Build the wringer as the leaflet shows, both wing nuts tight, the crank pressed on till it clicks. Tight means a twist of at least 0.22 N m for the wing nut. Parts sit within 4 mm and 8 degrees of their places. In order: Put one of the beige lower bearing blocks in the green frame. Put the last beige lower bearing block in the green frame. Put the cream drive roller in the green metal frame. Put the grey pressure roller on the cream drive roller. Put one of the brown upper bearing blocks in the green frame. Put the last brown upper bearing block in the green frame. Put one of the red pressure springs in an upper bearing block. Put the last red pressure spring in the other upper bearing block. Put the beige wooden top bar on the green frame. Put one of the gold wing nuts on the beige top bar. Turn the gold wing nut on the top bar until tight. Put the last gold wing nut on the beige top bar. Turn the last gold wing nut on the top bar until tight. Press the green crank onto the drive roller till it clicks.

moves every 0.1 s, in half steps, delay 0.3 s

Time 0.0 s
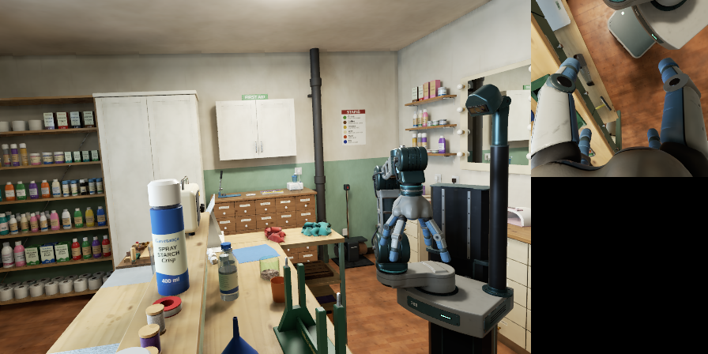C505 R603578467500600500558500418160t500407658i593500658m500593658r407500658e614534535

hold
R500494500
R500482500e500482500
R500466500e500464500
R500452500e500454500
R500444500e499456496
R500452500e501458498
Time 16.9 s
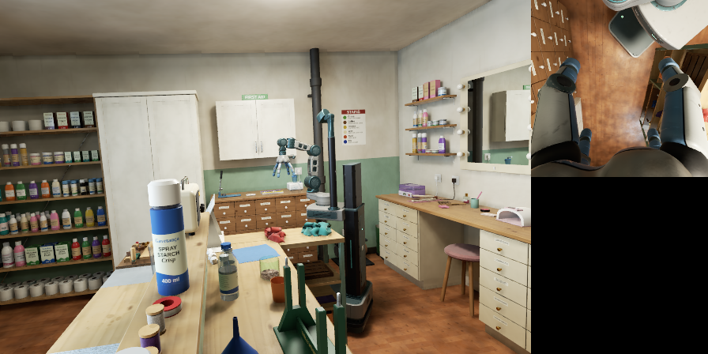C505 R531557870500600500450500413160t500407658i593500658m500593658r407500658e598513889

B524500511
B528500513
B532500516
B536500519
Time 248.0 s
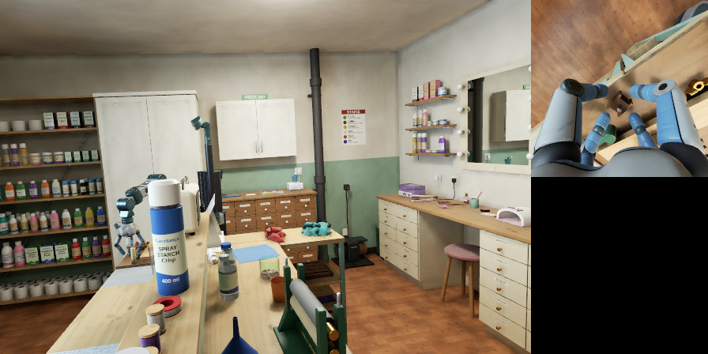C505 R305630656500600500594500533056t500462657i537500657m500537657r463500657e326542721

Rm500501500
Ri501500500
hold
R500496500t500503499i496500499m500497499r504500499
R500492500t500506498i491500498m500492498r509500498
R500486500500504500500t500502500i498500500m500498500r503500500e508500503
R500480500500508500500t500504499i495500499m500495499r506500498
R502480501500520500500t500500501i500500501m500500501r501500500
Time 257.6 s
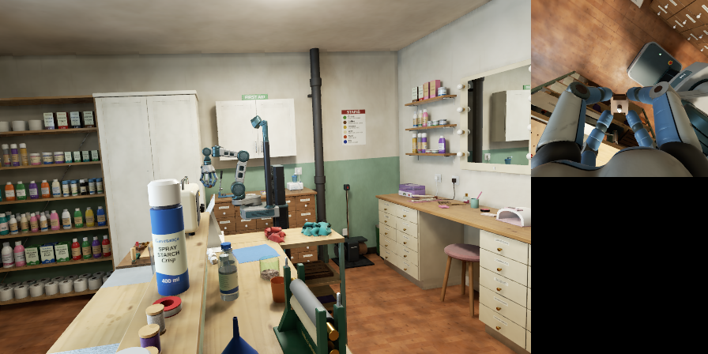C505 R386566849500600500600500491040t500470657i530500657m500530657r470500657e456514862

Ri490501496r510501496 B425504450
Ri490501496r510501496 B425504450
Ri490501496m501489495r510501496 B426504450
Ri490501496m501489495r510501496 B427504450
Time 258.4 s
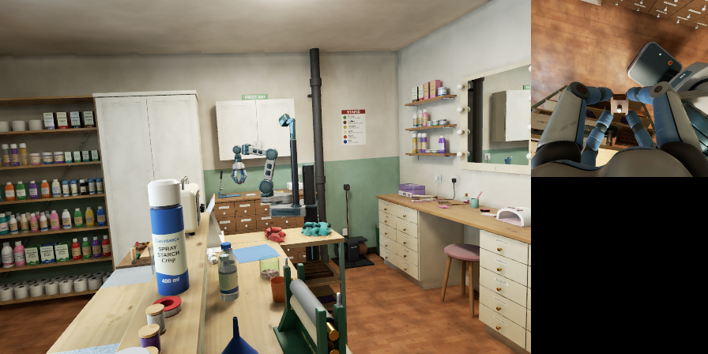C505 R443566879500600500592500460040t500470657i530500657m500530657r470500657e513514868

Ri490501496m501489496r510501496 B434503456
Ri490501496m501489496r510501496 B435503457
Ri490501496m501489496r510501496 B437503459
Ri490501496m501489496r510501496 B440503461
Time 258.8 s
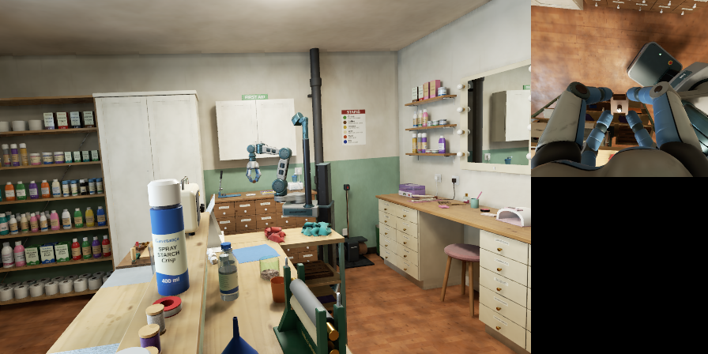C505 R473566885500600500585500447040t500470657i530500657m500530657r470500657e541514865

Ri490501496m501489496r510501496 B443502463
Ri490501496m501489496r510501496 B445502466
Ri490501496m501489496r510501496 B447502466
Ri490501496m501489496r510501496 B450502467
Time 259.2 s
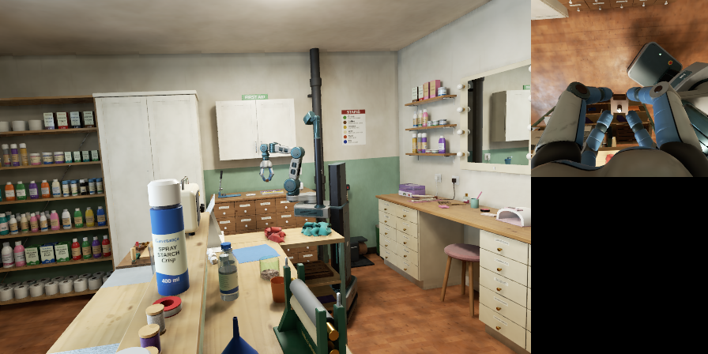C505 R500566888500600500577500436040t500470657i530500657m500530657r470500657e564514859

Ri490501496m501489496r510501496 B453501471
R498500499i490501496m501489496r510501496 B456501473
Ri490501496m501489496r510501496 B460501474
Ri490501496m501489496r510501496 B463501476
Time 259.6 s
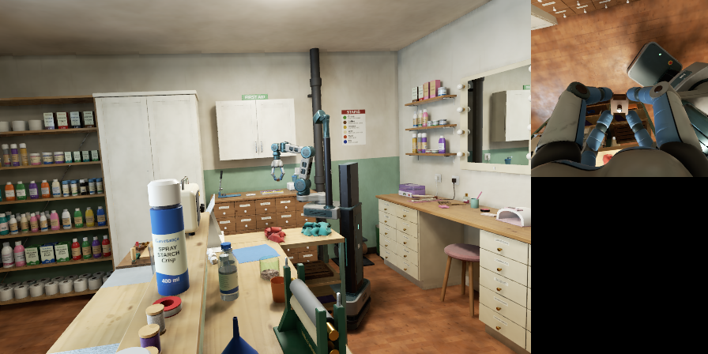C505 R523566888500600500569500428040t500470657i530500657m500530657r470500657e583514851

Ri490501496m501489496r510501496 B466501479
Ri490501496m501489496r510501496 B469501481
Ri490501496m501489496r510501496 B473500484
Ri490501496m501489496r510501496 B476500487
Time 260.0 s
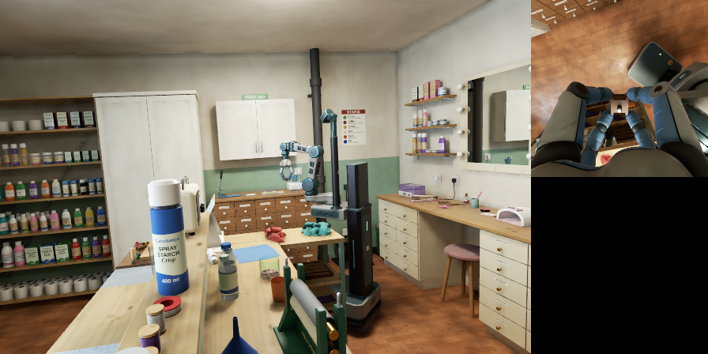C505 R540566885500600500563500422040t500470657i530500657m500530657r470500657e598514844

R498500499i490501496m501489496r510501496 B480500487
Ri490501496m501489496r510501496 B484500488
Ri490501496m501489496r510501496 B487500491
Ri490501496m501489496r510501496 B491500493
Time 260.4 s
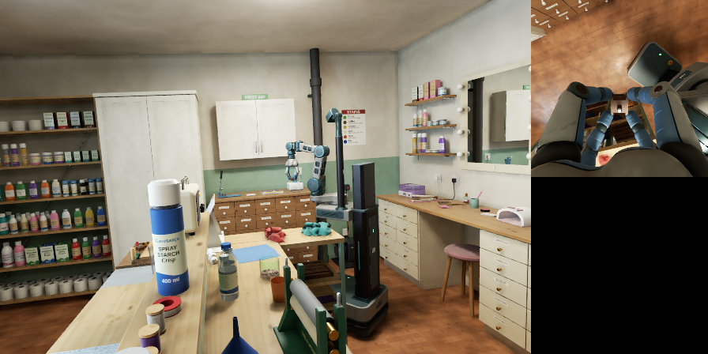C505 R552566882500600500559500419040t500470657i530500657m500530657r470500657e607514838

Ri490501496m501489496r510501496 B495500495
Ri490501496m501489496r510502496
Ri490501496m501489496r510502496
Ri490501496m501489496r510502496
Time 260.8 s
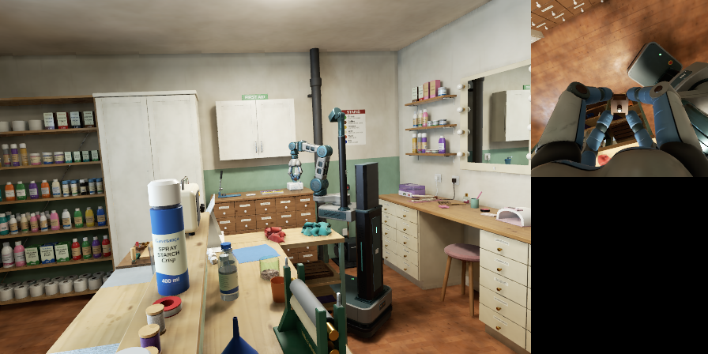C505 R557566881500600500557500418040t500470657i530500657m500530657r470500657e611514835

Ri490502496m501489496r510502496
Ri490502496m501489496r510502496
Ri490502496m501489496r510502496
Ri490502496m501489496r510502496
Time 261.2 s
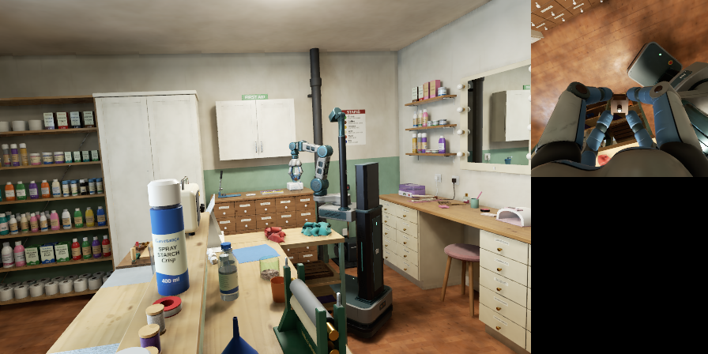C505 R557566881500600500556500417040t500470657i530500657m500530657r470500657e612514835

Ri490502496m501489496r510502496
Ri490502496m501489496r510502496
Ri490502496m501489496r510502496
Ri490502496m501489496r510502496
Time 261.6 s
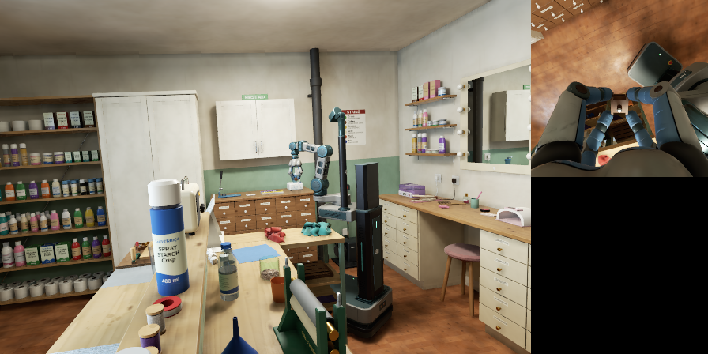C505 R558566881500600500556500417040t500470657i530500657m500530657r470500657e612514835

Ri490502496m501489496r510502496 B498500499
Ri490502496m501489496r510502496 B495500495
Ri490502496m501489496r510502496 B490500490
Ri490502496m501489496r510502496 B485500486
Ri490502496m501489496r510502496 B480500483
Ri490502496m501489496r510502496 B475500478
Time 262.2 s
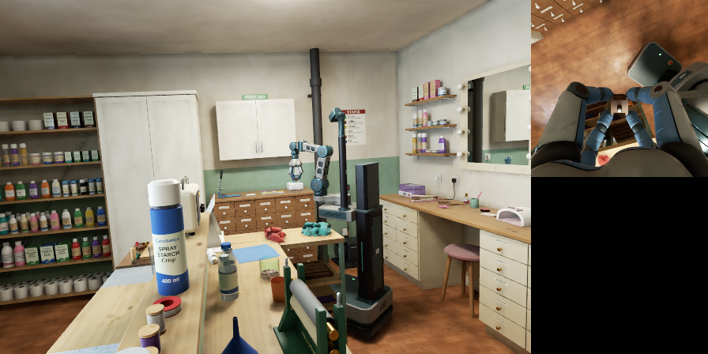C505 R558566881500600500556500417040t500470657i530500657m500530657r470500657e612514834

Ri490502496m501489496r510502496 B470501474
Ri490502497m501489496r510502497 B466501469
R502500501i490502497m501489496r510502497 B461501466
Ri490502496m501489496r510502496 B457501463
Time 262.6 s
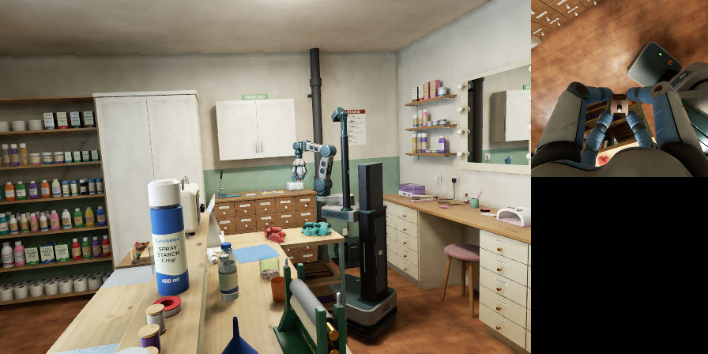C505 R567566880500600500551500414040t500470657i530500657m500530657r470500657e618514831

Ri490502496m501489496r510502496 B453502458
Ri490502496m501489496r510502496 B450502453
Ri490502496m501489496r510502496 B446502450
Ri490502496m501489496r510502496 B443503448
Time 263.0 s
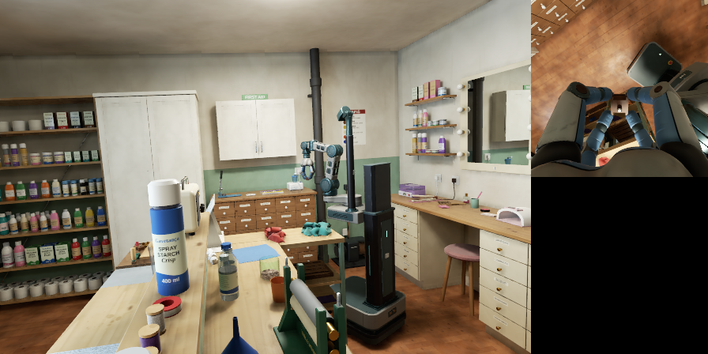C505 R584566876500600500542500409040t500470657i530500657m500530657r470500657e629514822

Ri490502496m501489496r510502496 B440503444
R502498501i490502496m501489496r510502496 B437503443
Ri490502496m501489496r510502496 B434504441
Ri490502496m501489496r510502496 B432504437
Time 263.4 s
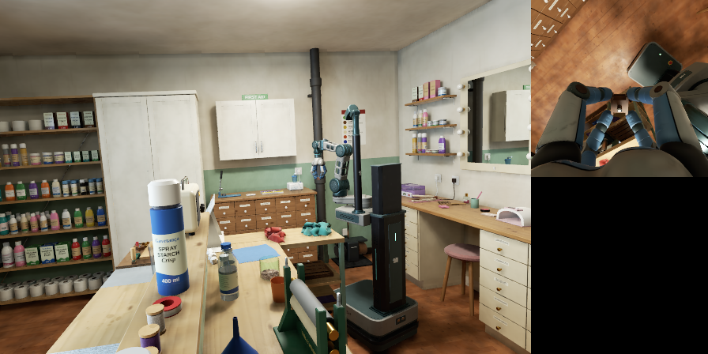C505 R607566869500600500528500404040t500470657i530500657m500530657r470500657e644514808

Ri490502496m501489496r510502496 B430504437
Ri490502496m501489496r510502496 B429504436
Ri490502496m501489496r510502496 B428505433
Ri490502496m501489496r510502496 B427505432
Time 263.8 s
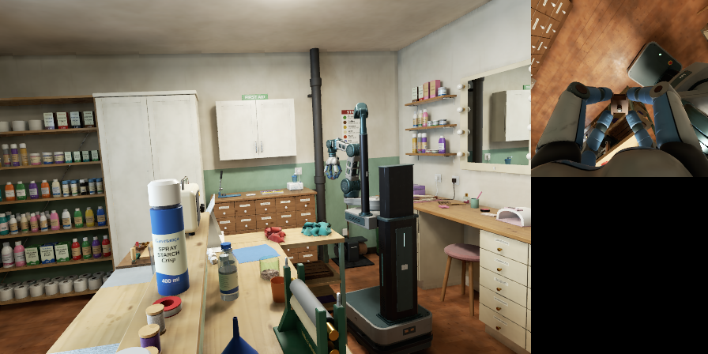C505 R633566854500600500509500400040t500470657i530500657m500530657r470500657e658514788

Ri490502496m501489496r510502496 B426505433
Ri490502496m501489496r510502496 B425505434
R500500500i490502496m501489496r510502496 B425505433
Ri490502497r510502497 B426505433
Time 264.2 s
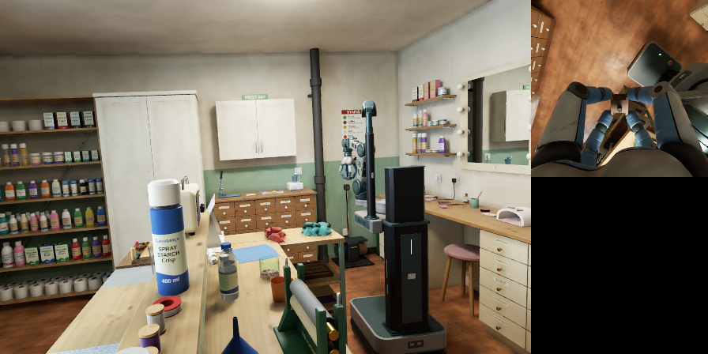C505 R659566834500600500489500401040t500470657i530500657m500530657r470500657e669514763

Ri490502497r510502497 B427505433
Ri490502496m501489496r510502496 B428505435
Ri490502496m501489496r510502496 B429505437
Ri490502496m501489496r510502496 B431505438
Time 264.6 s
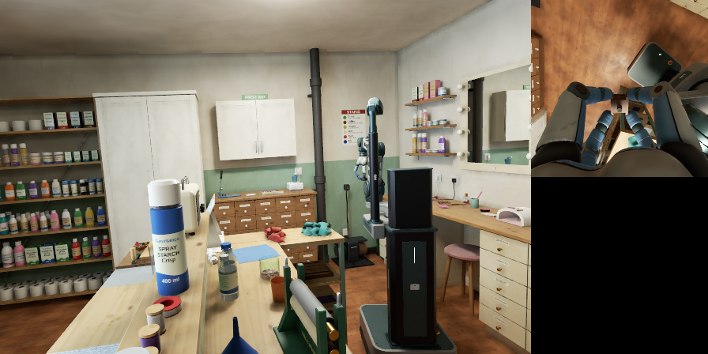C505 R679566807500600500469500405040t500470657i530500657m500530657r470500657e675514736

Ri490502496m501489496r510502496 B433505440
Ri490502496m501489496r510502496 B435504443
Ri490502496m501489496r510502496 B438504446
Ri490502496m501489496r510502496 B441504448
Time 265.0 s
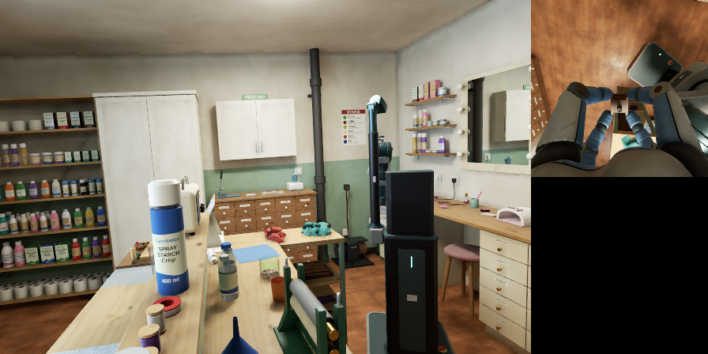C505 R694566778500600500450500413040t500470657i530500657m500530657r470500657e675514709

Ri490502496m501489496r510502496 B443503451
R499500502i490502496m501489496r510502496 B447503456
Ri490502497r510502497 B451503458
Ri490502497r510502497 B455502462
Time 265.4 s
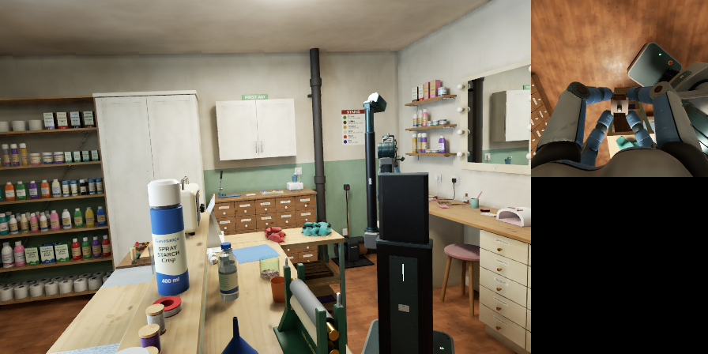C505 R702566750500600500435500424040t500470657i530500657m500530657r470500657e671514686

Ri490502496m501489496r510502496 B458502467
R498500499i490502496m501489496r510502496 B463501470
Ri490502496m501489496r510502496 B467501474
Ri490502496m501489496r510502496 B472501479
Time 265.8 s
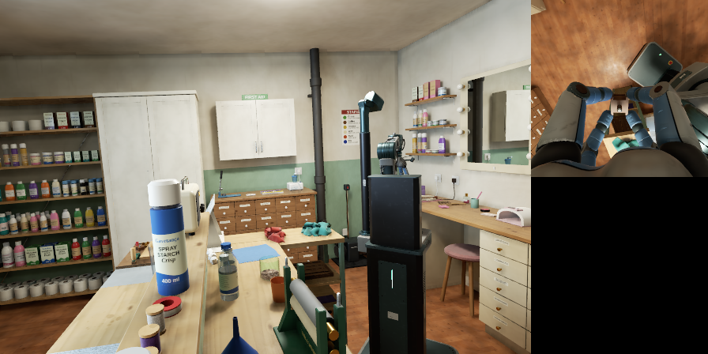C505 R704566727500600500425500434040t500470657i530500657m500530657r470500657e665514668

Ri490502496m501489496r510502496 B476501482
R499500502i490502496m501489496r510502496 B481500487
Ri490502496m501490496r510502496 B486500491
Ri490502496m501490496r510502496 B491500494
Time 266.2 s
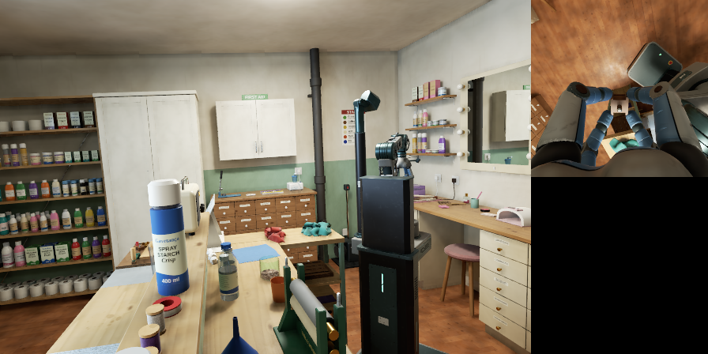C505 R704566712500600500419500441040t500470657i530500657m500530657r470500657e659514656

Ri490502496m501489496r510502496 B496500496
Ri490502496m501489496r510502496
Ri490502496m501489496r510502496
Ri490502496m501489496r510502496
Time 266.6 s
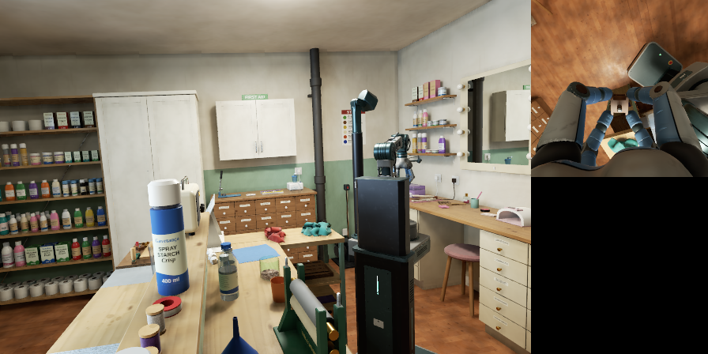C505 R702566706500600500417500444040t500470657i530500657m500530657r470500657e656514652

Ri490502497r510502497
Ri490502497r510502497
Ri490502496m501490496r510502496
Ri489502496m501490496r510502496
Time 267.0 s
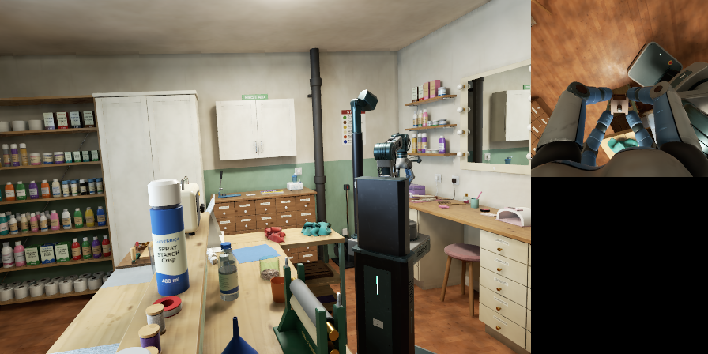C505 R702566706500600500417500444040t500470657i530500657m500530657r470500657e656514652

Ri489502496m501490496r510502496
Ri490502496m501489496r510502496
Ri490502496m501489496r510502496
Ri490502496m501490496r510502496
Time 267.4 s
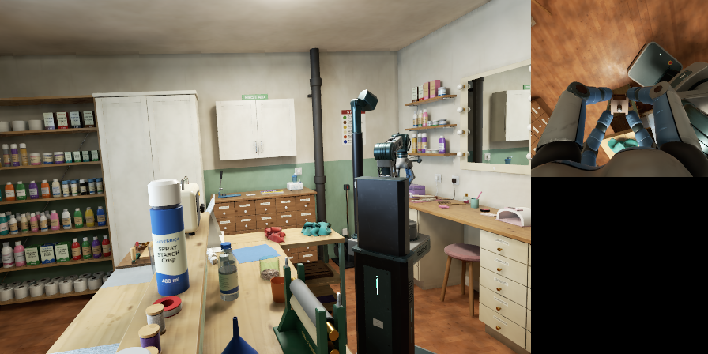C505 R702566705500600500417500444040t500470657i530500657m500530657r470500657e656514652

Ri490502496m501490496r510502496 B498500505
Ri490502496m501490496r510502496 B494500511
Ri490502496m501490496r510502496 B491500520
Ri490502496m501490496r510502496 B488500528
Ri490502496m501490496r510502496 B484499535
R498500499i490502496m501490496r510502496 B481499541
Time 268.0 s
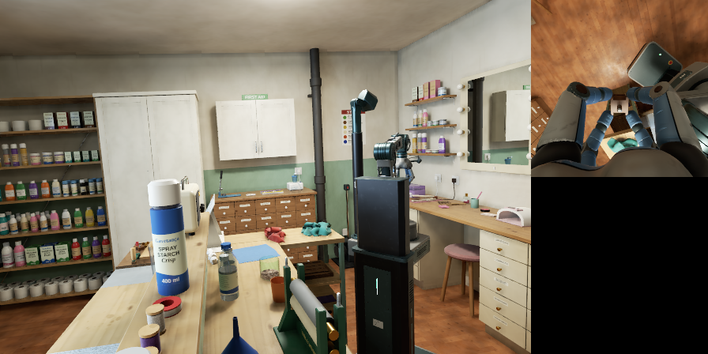C505 R701566705500600500418500443040t500470657i530500657m500530657r470500657e655514651

Ri490502497m501490497r510502497 B478499547
Ri490502497m501490497r510502497 B475499553
Ri490502496m501490496r510502496 B472498560
R498498499i489502496m501489496r510502496 B469498566
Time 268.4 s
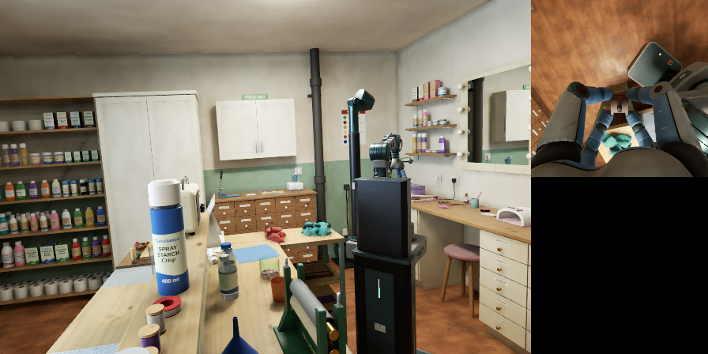C505 R687566704500600500423500436040t500470657i530500657m500530657r470500657e647514646

Ri489502496m501489496r510502496 B467497569
Ri490502496m501489496r510502496 B465497573
Ri490502496m501489496r510502496 B463497576
Ri489502496m501489496r510502496 B462497578
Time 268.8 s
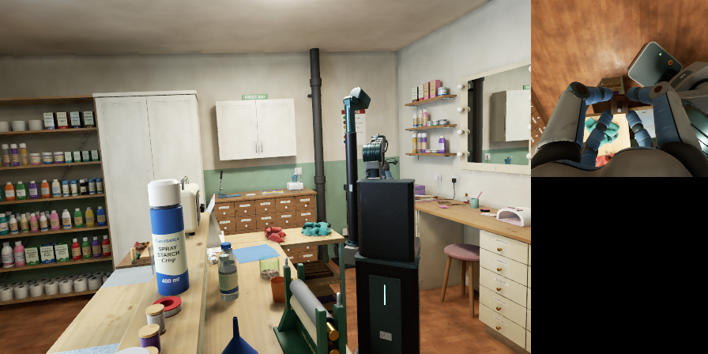C505 R663566700500600500435500424040t500470657i530500657m500530657r470500657e633514635

Ri489502496m501489496r510502496 B461496581
Ri490502496m501489496r510502496 B459496583
Ri490502496m501489496r510502496 B458496582
Ri489502496m501489496r510502496 B458496582
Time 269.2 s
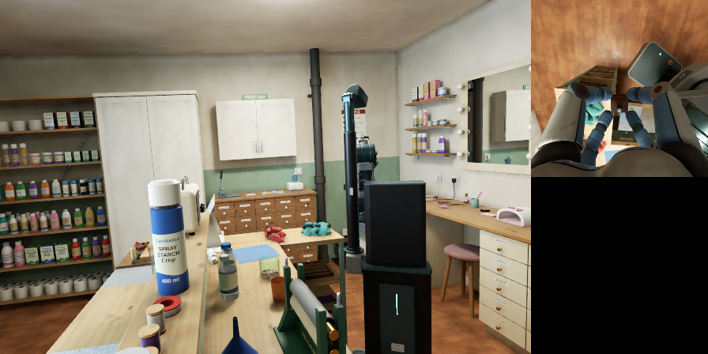C505 R633566688500600500454500411040t500470657i530500657m500530657r470500657e618514618

Ri489502496m501489496r510502496 B458496583
R500500500i489502496m501489496r510502496 B458496583
Ri490502496m501489496r510502496 B459496581
Ri489502496m501489496r510502496 B460496579
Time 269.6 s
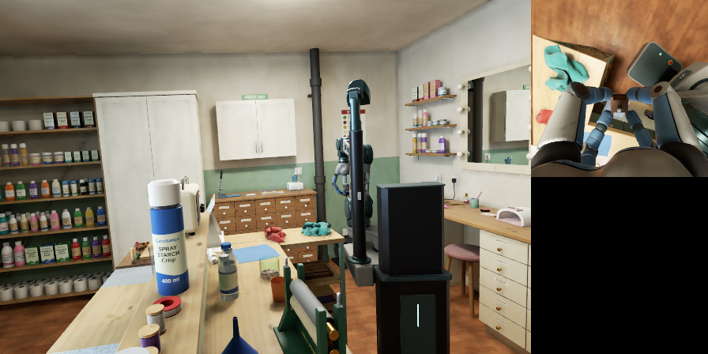C505 R603566666500600500478500403040t500470657i530500657m500530657r470500657e606514595

Ri489502496m501489496r510502496 B461496577
Ri489502496m501489496r510502496 B462496574
Ri489502496m501489496r510502496 B464497571
R502500501i489502496m501489496r510502496 B466497566
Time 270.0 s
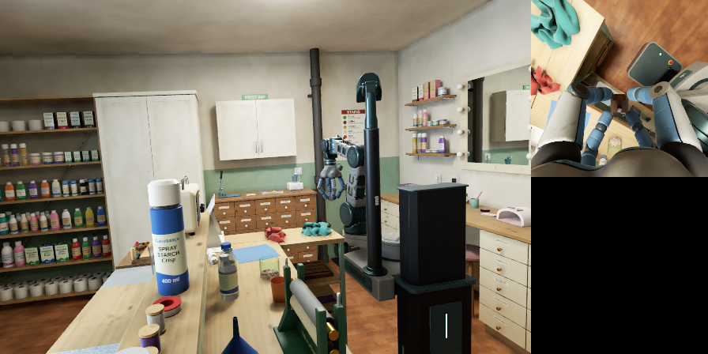C505 R579566637500600500503500400040t500470657i530500657m500530657r470500657e601514569

Ri489502496m501489496r510502496 B468497564
Ri489502496m501489496r510502496 B470497559
Ri489502496m501489496r510502496 B472498553
R501500503i489502496m501489496r510502496 B475498547
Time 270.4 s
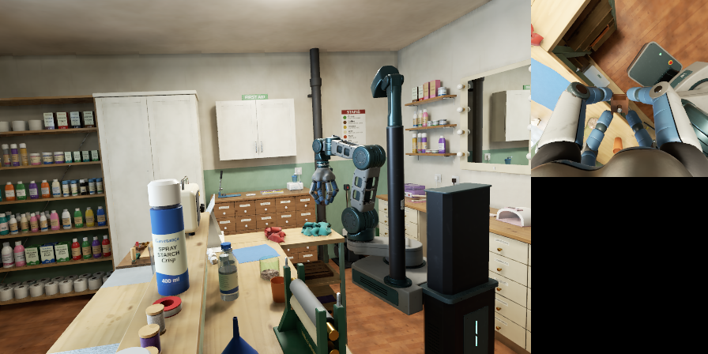C505 R565566608500600500525500403040t500470657i530500657m500530657r470500657e601514546

Ri489502496m501489496r510502496 B478498542
Ri489502496m501489496r510502496 B481498536
Ri489502496m501489496r510502496 B485498529
Ri489502496m501489496r510502497 B488499523
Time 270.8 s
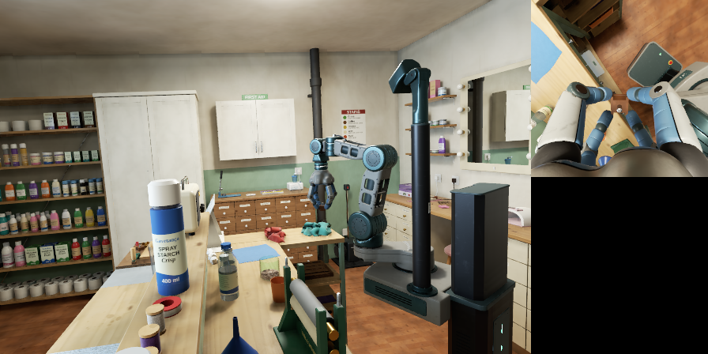C505 R560566583500600500542500409040t500470657i530500657m500530657r470500657e605514529

Ri489502496m501489496r510502497 B491499517
R501500503i489502496m501489496r510502496 B495499511
Ri489502496m501489496r510502496
Ri489502496m501489496r510502496
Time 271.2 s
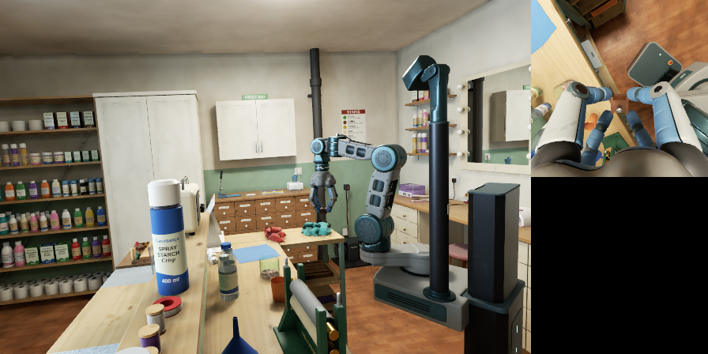C505 R558566569500600500550500414040t500470657i530500657m500530657r470500657e609514519

Ri489502496m501489496r510502496
Ri489502496m501489496r510502496
Ri489502496m501489496r510502496
Ri489502496m501489496r510502496
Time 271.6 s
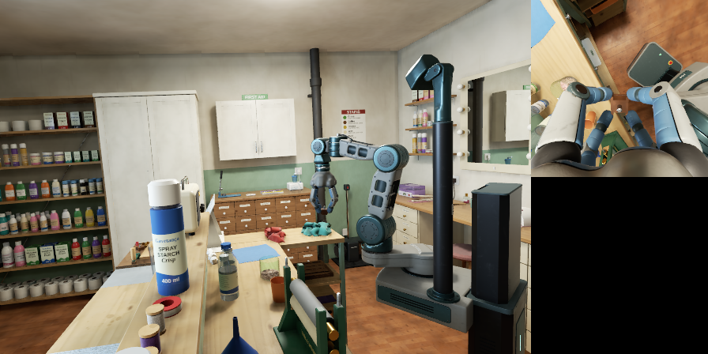C505 R558566567500600500552500414040t500470657i530500657m500530657r470500657e610514518

Ri489502496m501489496r510502496
Ri489502496m501489496r510502496
Ri489502496m501489496r510502496
Ri489502496m501489496r510502496
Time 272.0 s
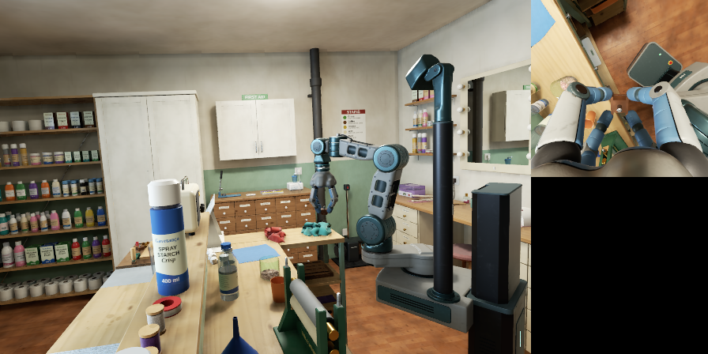C505 R558566567500600500552500415040t500470657i530500657m500530657r470500657e610514518

Ri489502496m501489496r510502496
R494500498500502500500i489502496m501489496r510502496 B500500500
R484500492500504500500i489502496m501489496r510502496
R468502481500508500500i489502496m501489496r510502496
R449502468500514500500i489502496m501489496r510502497
R430502456500518500500i489502496m501489496r510502497
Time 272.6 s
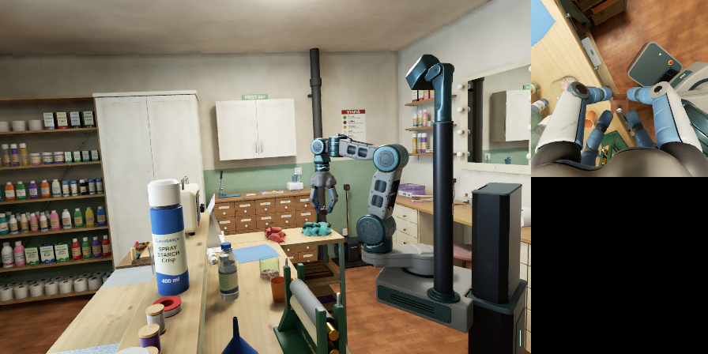C505 R558566566500600500552500414040t500470657i530500657m500530657r470500657e610514518

R418504443500522500500i489502496m501489496r510502496
R415506434500524500500i489502496m501489496r510502496
R418504424502524501500i489502496m501489496r510502496
R424504420501524503500i489502496m501489496r510502496
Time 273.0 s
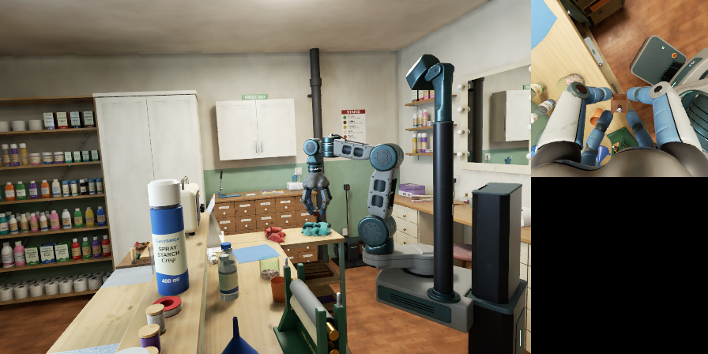C505 R548567560500600500543500410040t500470657i530500657m500530657r470500657e606513519

R429504415502526501500i489502496m501489496r510502496
R436504409500526500500i489502496m501489496r510502496e454506472
R441502404502526501500i489502496m501489496r510502496e459508465
R451502399501526503500i489502496m501489496r510502496e467508461
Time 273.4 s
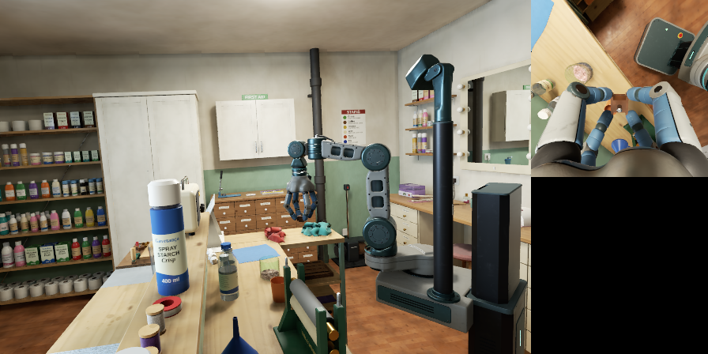C505 R530568545500600500527500404040t500470657i530500657m500530657r470500657e597513519

R464502399501526503500i489502496m501489496r510502496e475506460
R478506396500528500500i489502496m501489496r510502496e487504456
R496506393500530500500i489502496m501489496r510502496e499504453
R509504391502532501500i489502496m501489496r510502496e511502449
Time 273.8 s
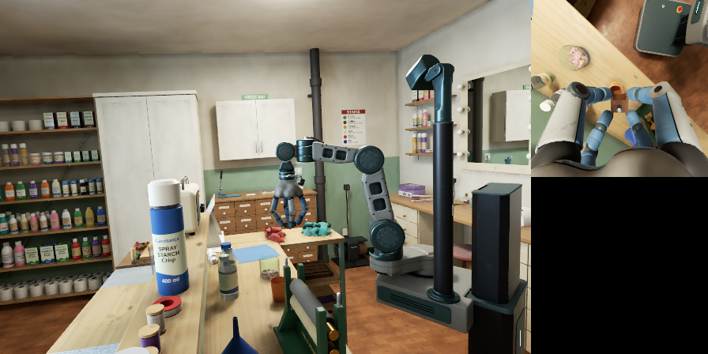C505 R518568525500600500508500400040t500470657i530500657m500530657r470500657e588514512

R515504391502534501500i489502496m501489496r510502496e515504448
R513504392502534501500i489502496m501489496r510502497e510504446
R506508392500536500500i489502496m501489496r510502497e501508446
R500508399502536501500i489502496m501489496r510502496e493512451
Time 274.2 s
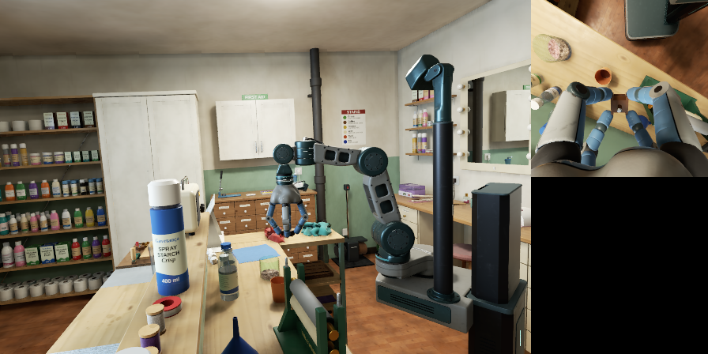C505 R516570502501600500486500401040t500470657i530500657m500530657r470500657e587515502

R496512410502532501500i489502496m501489496r510502496e487514458
R495512433500524500500i489502496m501489496r510502496e489512465
R496510456499516502500i489502496m501489496r510502496e494508473
R497506476499508502500i489502496m501489496r510502496e499504485
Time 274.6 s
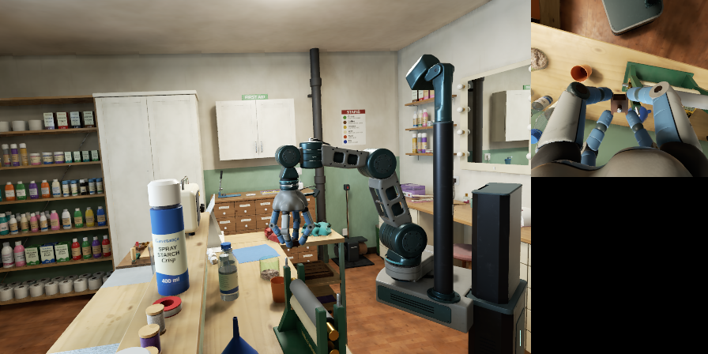C505 R517571480501600500460500408040t500470657i530500657m500530657r470500657e587517492

R501502492i489502496m501489496r510502496e499502496
Ri489502496m501489496r510502496
Ri489502496m501489496r510502496
R500500500i489502496m501489496r510502496
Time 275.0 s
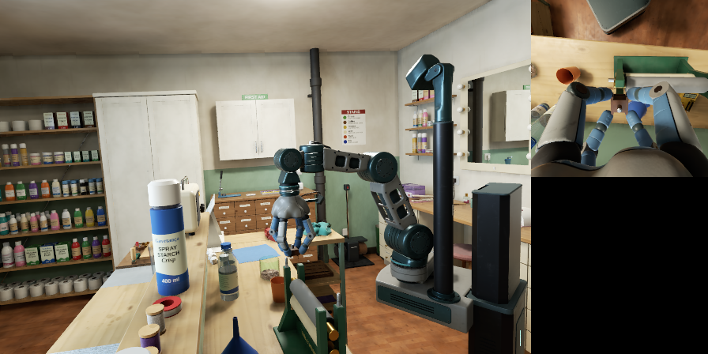C505 R516573469500600500448500414040t500470657i530500657m500530657r470500657e585519486

Ri489502496m501489496r510502496
Ri489502496m501489496r510502496
Ri489502496m501489496r510502496e498498506
Ri489502496m501489496r510502496e494494517
Ri489502496m501489496r510502496e489496526
